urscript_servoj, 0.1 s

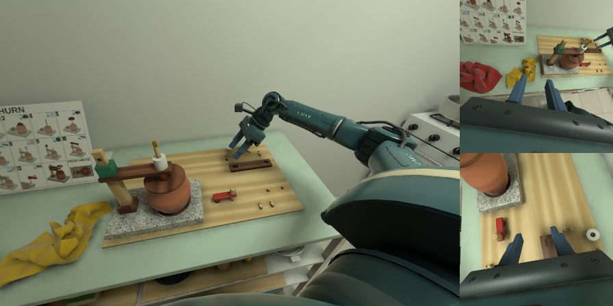R joints 57 63 -55 79 -72 73 -62, 528 -336 121, 21 57 -79, 94 -35 -1, 54. L joints 67 78 -23 124 -77 85 12, 399 279 390, 57 -41 -71, -58 -81 0, 36. Torso joints 441. Base. Head -32 39. Camera 102 -46 520, 66 -42 -63, -54 -84 0
servoj([0.9953, 1.0964, -0.9623, 1.3858, -1.2614, 1.2750, -1.0814]) # right
rq_move(129) # right
servoj([1.1633, 1.3679, -0.4002, 2.1612, -1.3447, 1.4828, 0.2130]) # left
rq_move(172) # left
set_torso([0.441])
set_base([0.000, 0.000, 0.0000])
set_head([-0.5645, 0.6757])

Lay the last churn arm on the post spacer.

servoj([0.9503, 1.0899, -0.9581, 1.2510, -1.2359, 1.2862, -1.2310]) # right
set_base([0.000, 0.000, -0.0001])
